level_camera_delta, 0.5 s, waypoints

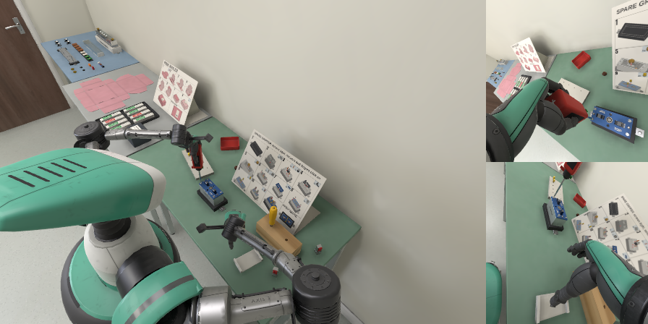R -53 903 547, 1 100 1, -2 -1 100, 96, tips 15 -12 123, 21 106 124, 4 106 125, -13 107 122, -28 104 102. L -205 783 842, 3 100 -1, -6 -1 -100, 36, tips 17 -21 124, 22 -71 126, 5 -71 125, -12 -60 120, -28 -66 109. Base. Camera 1036, -1 70 72, 100 1 0

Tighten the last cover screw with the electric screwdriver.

R500500500t500500500i500500500m500500500r500500500l500500500 L508476489500522500485t505459484i499525492m500513496r500501500l500500500 B500500500
